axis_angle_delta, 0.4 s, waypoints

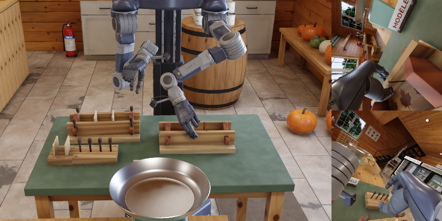R 419 -157 228, 53 -15 -83, 76 -36 55, 26, tips 15 18 124, 15 74 126, 6 44 74, -10 41 66, -21 40 59. L 522 83 72, -1 52 -85, -100 -3 -1, 17, tips 15 -30 125, 22 -62 126, 8 -62 126, -10 -43 56, -22 -42 51. Base. Camera 2015 -79 895, -90 3 -43, 3 100 0

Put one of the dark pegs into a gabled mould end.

right position: 0.0 0.0 0.0; gripper: 1.5; thumb: 0.0 0.8 0.0; index: 0.1 -0.9 -0.1; middle: 0.0 0.0 -0.1; little: 0.0 0.0 0.0
left position: 0.0 -0.8 3.6; rotation: -1.00 -0.05 0.04 0.3; gripper: 3.1; thumb: 0.0 0.6 0.0; index: 0.1 -0.8 -0.1; middle: 0.0 -0.8 -0.1; ring: 0.0 0.3 0.7; little: 0.0 0.2 0.5
base: 0.0 0.0 0.0
